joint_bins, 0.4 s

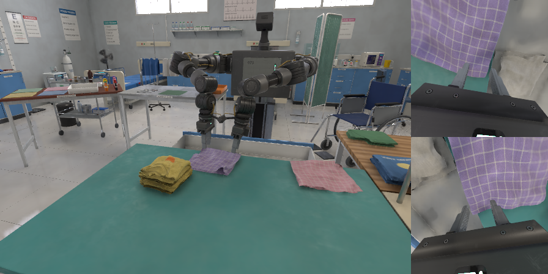R joints 97 25 -114 87 -65 5 69, 584 -211 828, 6 4 -100, 99 -11 5, 48. L joints 91 -11 -109 54 -65 13 62, 597 -68 827, 5 -16 -99, -99 10 -7, 46. Torso joints 676. Base. Camera 1576 63 1277, -89 -25 -37, -27 96 0

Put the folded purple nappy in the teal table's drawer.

127 129 128 128 128 128 127 111 127 126 127 126 126 129 128 108 128 128 128 128
